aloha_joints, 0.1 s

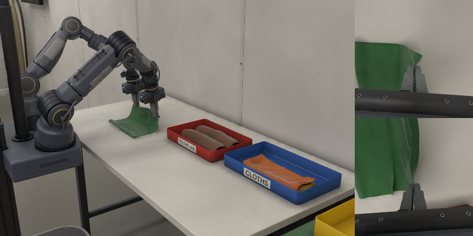R joints -4 49 19 83 -45 56 -47, 558 -83 877, 13 0 -99, 99 0 13, 3. L joints -12 47 1 82 -28 53 120, 559 107 877, 9 0 -100, 100 0 9, 3. Torso joints 482. Base. Camera -367 -1709 1504, 51 79 -33, 84 -55 -2
[-0.216, 0.823, 0.024, 1.439, -0.484, 0.922, 2.088, 0.02, -0.066, 0.861, 0.338, 1.455, -0.777, 0.982, -0.816, 0.02, 0.482, 0.000, 0.000, 0.000]

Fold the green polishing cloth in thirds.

[-0.231, 0.775, 0.016, 1.520, -0.501, 0.871, 2.112, 0.03, -0.071, 0.808, 0.342, 1.555, -0.834, 0.927, -0.729, 0.04, 0.481, 0.000, 0.000, 0.000]
